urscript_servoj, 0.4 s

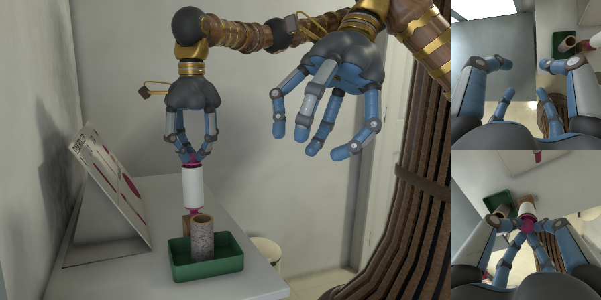R joints -17 77 -78 42 72 -88 -164, 743 260 223, 0 0 -100, -75 -67 0, 19, tips 0 -22 178, 22 12 177, -4 16 176, -15 4 174. L joints 88 34 -71 138 27 -115 155, 544 482 301, 43 22 -88, 78 -57 24, 78, tips 0 49 179, 48 0 179, 0 -49 178, -49 0 179. Torso joints 501. Camera 699 944 394, -4 -97 -23, -100 4 0
servoj([-0.3016, 1.3395, -1.3545, 0.7281, 1.2574, -1.5314, -2.8610]) # right
rq_move(230) # right
set_thumb([0.000, -0.022, 0.178]) # right
set_index([0.022, 0.012, 0.177]) # right
set_middle([-0.004, 0.016, 0.176]) # right
set_ring([-0.015, 0.004, 0.174]) # right
servoj([1.5349, 0.5982, -1.2471, 2.4046, 0.4772, -2.0109, 2.7065]) # left
rq_move(153) # left
set_thumb([0.000, 0.049, 0.179]) # left
set_index([0.048, 0.000, 0.179]) # left
set_middle([0.000, -0.049, 0.178]) # left
set_ring([-0.049, 0.000, 0.179]) # left
set_torso([0.501])

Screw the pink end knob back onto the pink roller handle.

servoj([-0.3146, 1.2911, -1.2174, 0.7261, 1.1214, -1.5791, -2.1288]) # right
rq_move(249) # right
set_thumb([0.000, -0.005, 0.169]) # right
set_index([0.003, -0.011, 0.166]) # right
set_middle([0.010, 0.009, 0.171]) # right
set_ring([-0.008, 0.002, 0.170]) # right
servoj([1.5359, 0.5968, -1.2496, 2.4051, 0.4747, -2.0102, 2.7062]) # left
set_index([0.049, 0.000, 0.179]) # left
